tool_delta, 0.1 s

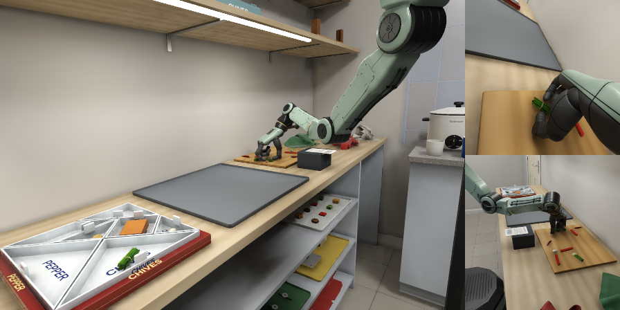R 162 321 1304, -1 100 0, -98 -1 -19, 17, tips 22 31 129, 23 81 130, 8 52 89, -13 49 79. Base. Camera 333, -1 21 98, 100 4 0

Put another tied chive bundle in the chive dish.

R500500502500500500495t500505500i500497501m500500499r500500499 B500500500
